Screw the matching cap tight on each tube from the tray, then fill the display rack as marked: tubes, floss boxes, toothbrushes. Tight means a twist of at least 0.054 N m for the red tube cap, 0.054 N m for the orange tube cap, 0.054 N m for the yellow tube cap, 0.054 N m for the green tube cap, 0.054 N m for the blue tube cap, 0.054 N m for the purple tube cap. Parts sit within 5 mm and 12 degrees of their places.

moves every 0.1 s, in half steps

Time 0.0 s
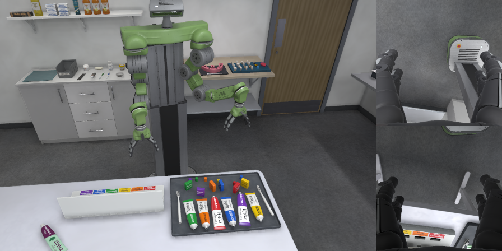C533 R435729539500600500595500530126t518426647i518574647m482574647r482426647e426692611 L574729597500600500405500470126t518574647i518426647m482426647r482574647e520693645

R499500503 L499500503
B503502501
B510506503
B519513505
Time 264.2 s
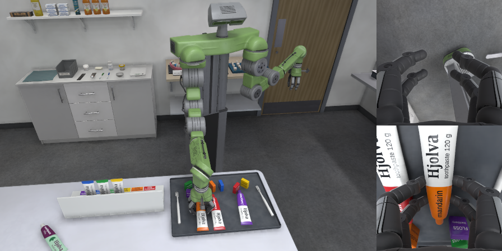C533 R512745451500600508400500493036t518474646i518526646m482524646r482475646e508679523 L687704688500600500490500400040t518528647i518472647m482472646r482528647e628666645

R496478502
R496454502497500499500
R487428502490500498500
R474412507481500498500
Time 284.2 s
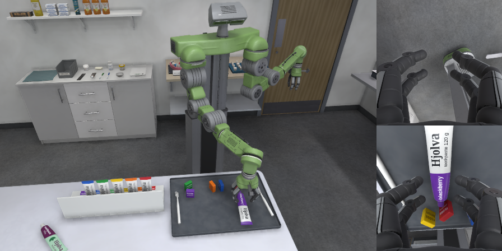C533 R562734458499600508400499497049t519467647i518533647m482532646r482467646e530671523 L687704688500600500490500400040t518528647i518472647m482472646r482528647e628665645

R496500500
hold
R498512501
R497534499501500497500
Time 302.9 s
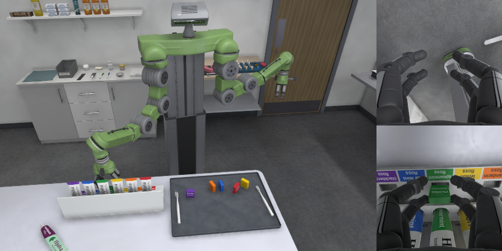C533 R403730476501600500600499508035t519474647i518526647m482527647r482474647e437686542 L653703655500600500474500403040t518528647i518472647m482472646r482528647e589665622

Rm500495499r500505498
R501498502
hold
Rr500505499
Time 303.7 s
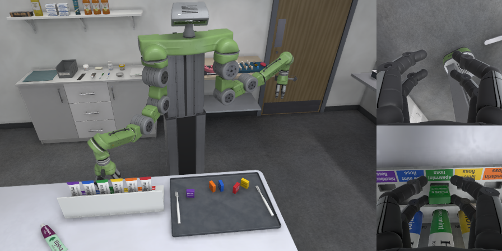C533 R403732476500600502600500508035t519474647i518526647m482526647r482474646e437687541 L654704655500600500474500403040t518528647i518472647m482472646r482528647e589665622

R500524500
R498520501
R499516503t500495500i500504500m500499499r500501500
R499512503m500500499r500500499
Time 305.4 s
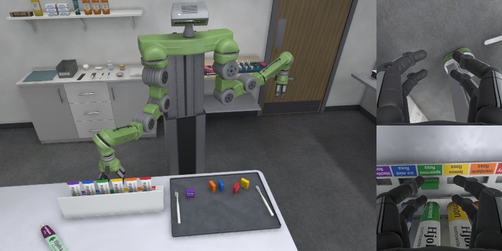C533 R412724475499600501600501508045t519469647i518531647m482530646r482470646e441683542 L653703655500600500474500403040t518528647i518472647m482472646r482528647e589665622

R620474497499502498500i500503500m500503500r500497500
R625486499499504498500
R626496500499506498500
R624504501501508497500
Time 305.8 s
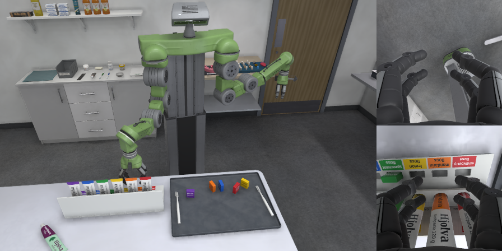C533 R438721474498600500600502505050t519467647i518533647m482533646r482467646e451680547 L654704655500600500474500403040t518528647i518472647m482472646r482528647e589665622

R625510503501508497500
R624514506499508498500
R625516508499508498500
R624518508501508497500
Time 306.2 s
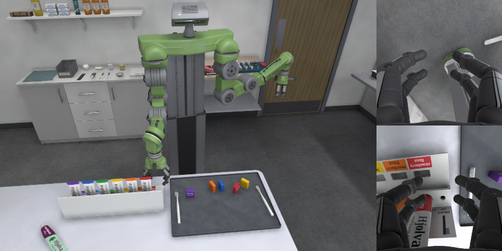C533 R465723475499600500600501499050t519467647i518533647m482533646r482467646e459680549 L654704655500600500474500403040t518528647i518472647m482472646r482528647e589665622

R622518509501506497500e534504496
R622518509500506496500e537506492
R615512509498506496500e537500488
R603504508499504498500e536494486
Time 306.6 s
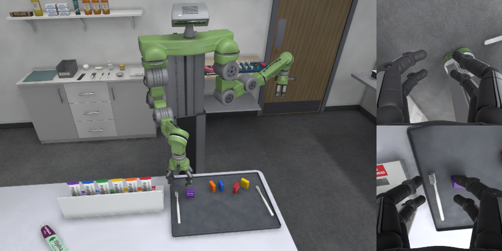C533 R491727477499600500600501494050t519467647i518533647m482533646r482467646e466680548 L654704655500600500474500403040t518528647i518472647m482472646r482528647e589665622

R573500505e528494488
R532500501e512496494
Re502500499
R496500502
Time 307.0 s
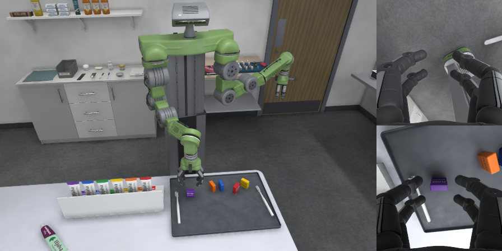C533 R501727477499600500600501494050t519467647i518533647m482533646r482467646e470679546 L654704655500600500474500403040t518528647i518472647m482472646r482528647e589665622

hold
hold
hold
R496498502
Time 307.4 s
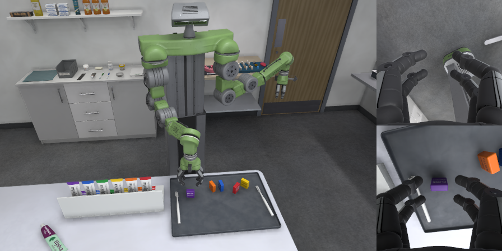C533 R501727477500600500600500494050t519467647i518533647m482533646r482467646e470679546 L654704655500600500474500403040t518528647i518472647m482472646r482528647e589665622

hold
hold
hold
R496522502500502500500
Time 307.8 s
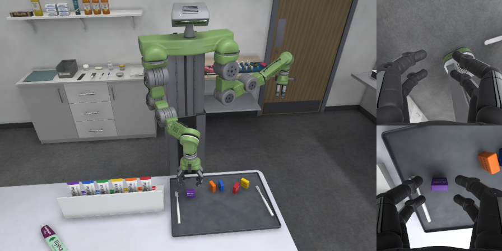C533 R501727477500600500600500494050t519467647i518533647m482533646r482467646e470679546 L654704655500600500474500403040t518528647i518472647m482472646r482528647e589665622

R498544501
R498544501
R498534501
R496524502
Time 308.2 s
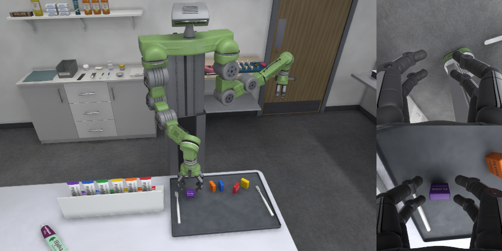C533 R501736477500600500600500493050t519467647i518533647m482533646r482467646e469683547 L654704655500600500474500403040t518528647i518472647m482472646r482528647e589665622

R496518502t500503500i500497500m500498500r500502500
R498508501t500505500i500495500m500495500r500505500
R498504501t500505500
Rt500505500i500495500m500495500r500505500
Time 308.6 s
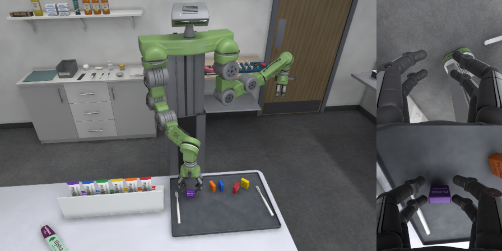C533 R501738477500600500600500493042t519471647i518529647m482529646r482471646e469684547 L654704655500600500474500403040t518528647i518472647m482472646r482528647e589665622

Rt500501500i500498500m500499500r500501500
Rt500505499i500493499m500493499r500507499
Rt500501500i500498500m500498500r500502500
Rt500504499i500495499m500495499r500505499
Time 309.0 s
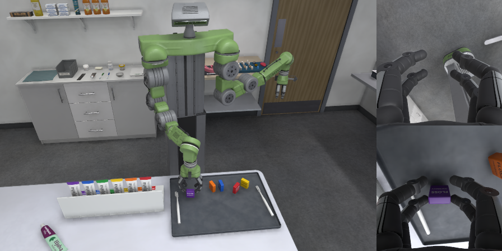C533 R501738477500600500600500493034t519475646i518525646m482527646r482473646e469685547 L654704655500600500474500403040t518528647i518472647m482472646r482528647e589665622

Rt500499500i500501500m500499500r500501500
hold
hold
R498478501m500498500r500502500
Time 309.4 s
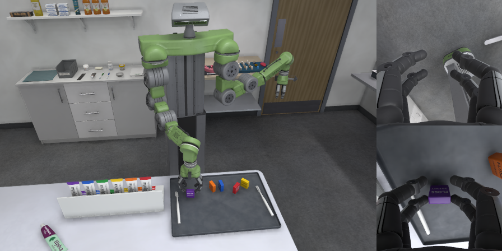C533 R501738477500600500600500493035t519474646i518525646m482527647r482473646e469685547 L654704655500600500474500403040t518528647i518472647m482472646r482528647e589665622

R492456502
R461446495
R427448488502498499500m500497500
R396458486502494499500r500503500
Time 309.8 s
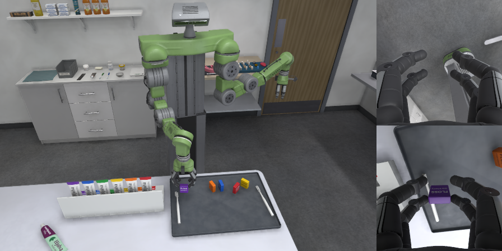C533 R491727476500600500600500494035t519474646i518525646m482527647r482473647e467680547 L654704655500600500474500403040t518528647i518472647m482472646r482528647e589665622

R377470484500492500500
R367478487500492500500e463502499 Le500498500
R368484489501492502500m500497500e463504494
R367488490501492502500m500496499
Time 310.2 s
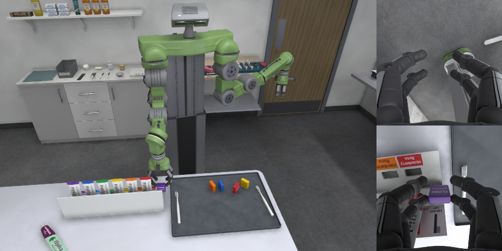C533 R463722473501600500600499500035t519474646i518525646m482527647r482473647e459680547 L654704655500600500474500403040t518528647i518472647m482472646r482528647e589665622

R368488492501492502500r500504499
R367492494501492502500
R366494497499492503500
R365496500499494503500m500496499
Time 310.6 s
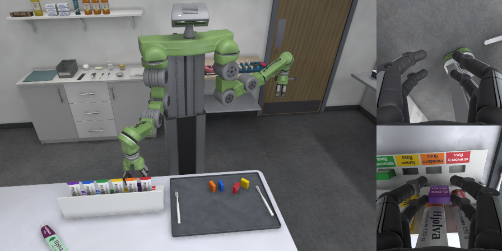C533 R434721472501600501600499506035t519474646i518525646m482526647r482473647e450679544 L654704655500600500474500403040t518528647i518472647m482472646r482528647e589665622

R366498501499496503500
R368500505
R369502507
R367504508r500505499
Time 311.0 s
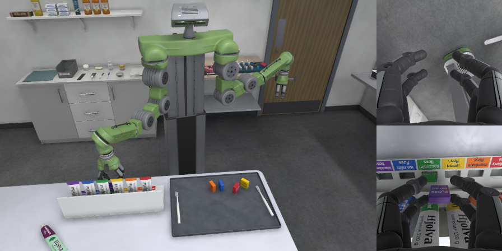C533 R406721473500600501600499508035t519474646i518525646m482526647r482473647e439679540 L654704655500600500474500403040t518528647i518472647m482472646r482528647e589665622

R366508510
R367514512
R373520511m500495498
R395534502
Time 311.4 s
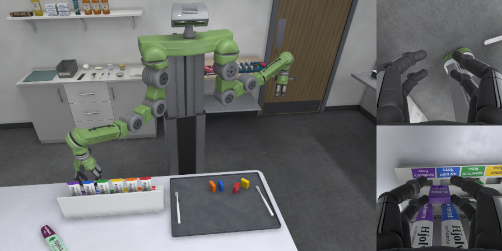C533 R379725475501600501600499507035t519474646i518525646m482526647r482474647e425678535 L654703655500600500474500403040t518528647i518472647m482472646r482528647e589665622

R426544491r500505498
R461530491
R488510495
Rm500495499
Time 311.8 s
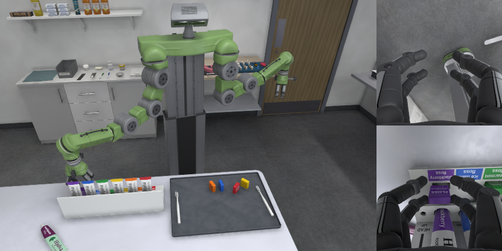C533 R371730474500600501600500507035t519474646i518525646m482526646r482474646e419679532 L653703655500600500474500403040t518528647i518472647m482472646r482528647e589665622

R504498500498500501500r500506499
hold
hold
R502502499498498501500
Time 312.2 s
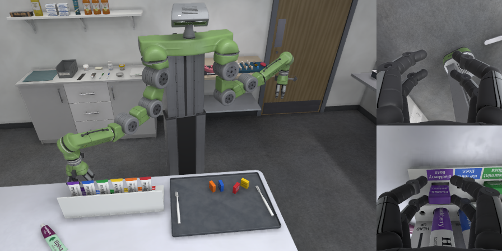C533 R372730474500600500600500508035t519474646i518525646m482526646r482474646e420680532 L654703655500600500474500403040t518528647i518472647m482472646r482528647e589665622

R504506500
R504514500499498503500
R503522501
R501526502
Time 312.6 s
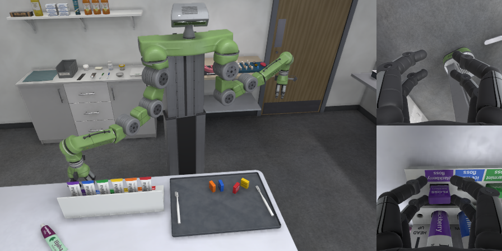C533 R373734473499600500600502509035t519474646i518525646m482526646r482474646e421682533 L654703655500600500474500403040t518528647i518472647m482472646r482528647e589665622

R499522503t500498500i500503500m500496499r500504499
R498514501t500496500i500505500m500499500r500501499
R499510503m500501500r500500499
hold
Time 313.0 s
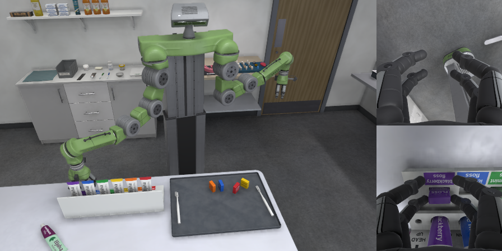C533 R372737473499600500600501509043t519471646i518529646m482527646r482473646e421683533 L653703655500600500474500403040t518528647i518472647m482472646r482528647e589665622

R501502502m500501500r500499500
Rm500501500
Rm500501500r500498501
Rm500502500
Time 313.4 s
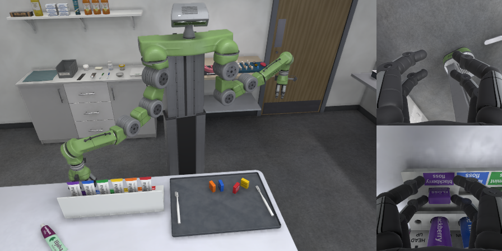C533 R373737473498600500600502509044t519470646i518530646m482528646r482472646e421684533 L654703655500600500474500403040t518528647i518472647m482472646r482528647e589665622

Rr500498500
hold
Rr500499500
R498492501
R500472500
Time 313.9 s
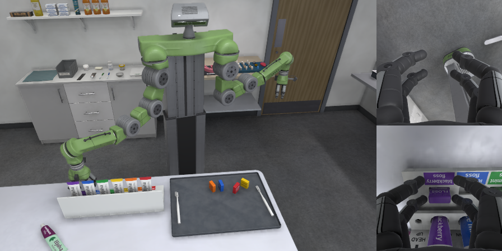C533 R372736473498600500600502509044t519470646i518530646m482530647r482470646e421683533 L654703655500600500474500403040t518528647i518472647m482472646r482528647e589665622

R508454503
R533440503
R563438504t500496500i500503500m500504500r500497500
R595452505
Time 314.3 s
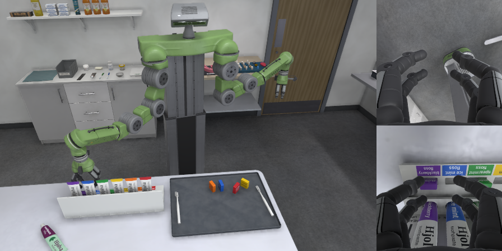C533 R382724474498600499600502509047t519468646i518531646m482531647r482469646e425680535 L653703655500600500474500403040t518528647i518472647m482472646r482528647e589665622

R616472508m500503500r500497500
R625486508501500497500
R628496508
R626502509
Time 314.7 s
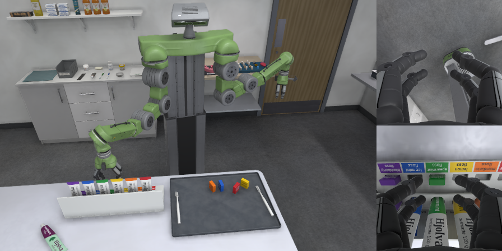C533 R409721475498600499600502509050t519466646i518533646m482533646r482467646e439680542 L654704655500600500474500403040t518528647i518472647m482472646r482528647e589665622

R625504508
R625506508501498497500
R625508508499490498500
R626510509501470497500
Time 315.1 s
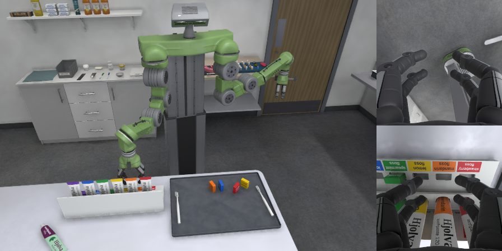C533 R435722476498600498599503514050t519466646i518533646m482533646r482467646e450681549 L654704655500600500474500403040t518528647i518472647m482472646r482528647e589665622

R626512509501448497500
R626512509501432497500
R625512508501424497500
R625510508504416498500
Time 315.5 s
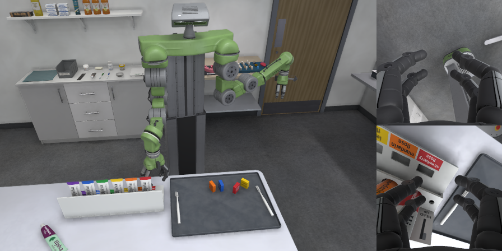C533 R462725478499600498580502561050t519466646i518533646m482533646r482467646e457683553 L654704656500600500474500403040t518528647i518472647m482472646r482528647e589665622

R625510508504410498500
R625510508502408499500
R625510508501408497500
R624508508501410497500
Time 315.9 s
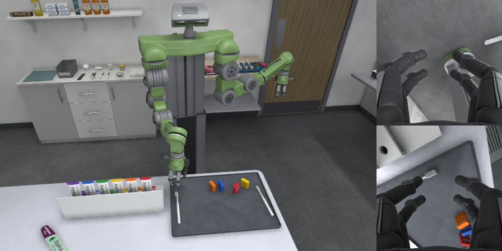C533 R490727479499600499524501597050t519466646i518533646m482533646r482467646e464685550 L654704655500600500474500403040t518528647i518472647m482472646r482528647e589665622

R623506511501414497500
R623504511501420497500
R619500509501430497500
R607496506501444497500
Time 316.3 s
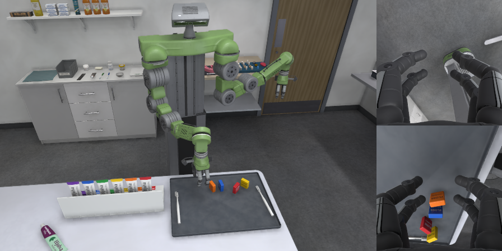C533 R516727481500600500469499595050t519466646i518533646m482533646r482467646e475686545 L654704655500600500474500403040t518528647i518472647m482472646r482528647e589665622

R584496506501460497500
R545496504499480498500
R513498503498494496500
R496498502
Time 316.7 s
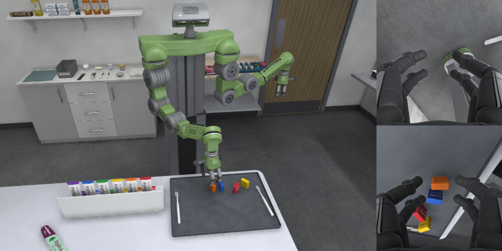C533 R525727482500600500456500590050t519466646i518533646m482533646r482467646e481685542 L654704655500600500474500404040t518528647i518472647m482472646r482528647e589665622

hold
hold
R497522499501500502500
R496544500
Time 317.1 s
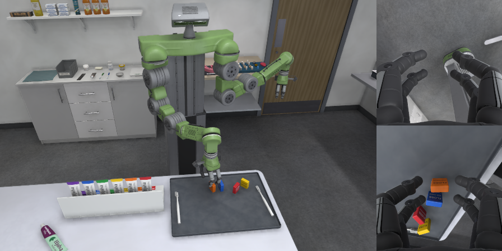C533 R524730482500600501456499590050t519466646i518533646m482533646r482467646e481685542 L654704656500600500474500403040t518528647i518472647m482472646r482528647e589665622

R496546502
R496534502
R496522502
R496516502t500502500i500498500m500497500r500503500
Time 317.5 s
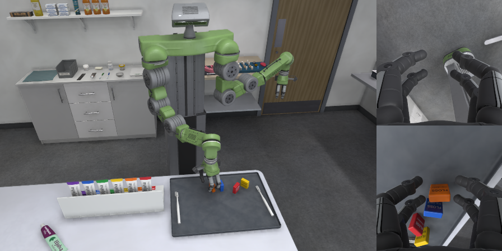C533 R524737482500600501456499590050t519466646i518533646m482533646r482467646e480690543 L654704655500600500474500403040t518528647i518472647m482472646r482528647e589665622

R498510501t500504500i500496500m500495500r500505500
Rt500504500
R498500501t500504500i500496500m500495500r500505500
Rt500504500i500496500
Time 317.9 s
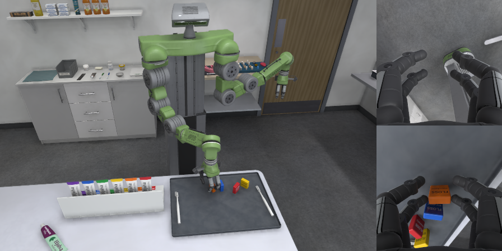C533 R524738482500600501456499590042t519471646i518529646m482528646r482472646e480690543 L654704655500600500474500403040t518528647i518472647m482472646r482528647e589665622

Rt500501500i500498500
Rt500505499i500493499m500492498r500508498
Rt500509498i500487497m500485496r500515496
Rt500511497i500483495m500482494r500518494
